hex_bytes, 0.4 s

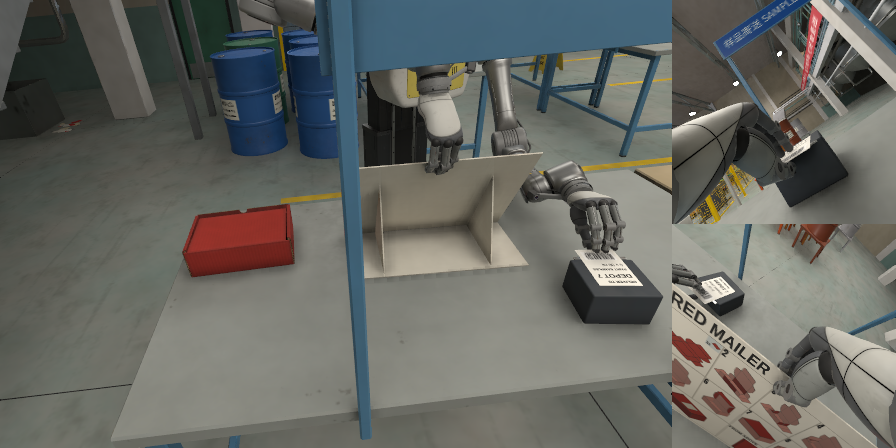R 194 355 761, -3 97 26, 11 26 -96, 0, tips 17 41 133, 25 55 135, 7 55 134, -11 55 131. L 511 525 670, -6 64 -76, 5 77 64, 15, tips 16 -34 134, 25 -65 136, 6 -65 136, -11 -66 131. Base. Camera 1409, -4 54 84, 100 8 0

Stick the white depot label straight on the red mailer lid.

800800800800800800FFF8008008008008008008008008008008008008027EB7ED800800800FFF80D7B880080186180380085D802800850801800800800
